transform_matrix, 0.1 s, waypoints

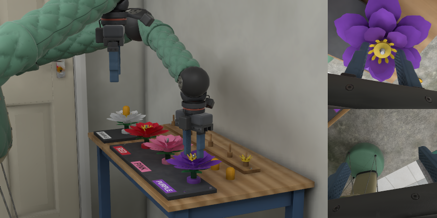R 547 -372 362, 0 0 -100, 0 -100 0, 110. L 759 -206 102, 0 0 -100, 61 -79 0, 42. Camera 612 -1721 565, 4 98 -21, 100 -4 -1
right matrix: 1.000 -0.001 -0.002 0.547 -0.001 -1.000 -0.001 -0.372 -0.002 0.001 -1.000 0.362; gripper: 0.110
left matrix: 0.789 0.615 0.001 0.759 0.615 -0.789 0.004 -0.206 0.003 -0.002 -1.000 0.102; gripper: 0.042

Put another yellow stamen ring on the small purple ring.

right matrix: 1.000 -0.001 -0.001 0.547 -0.001 -1.000 -0.001 -0.373 -0.001 0.001 -1.000 0.362
left matrix: 0.791 0.611 0.001 0.760 0.611 -0.791 -0.002 -0.205 -0.001 0.002 -1.000 0.101; gripper: 0.052
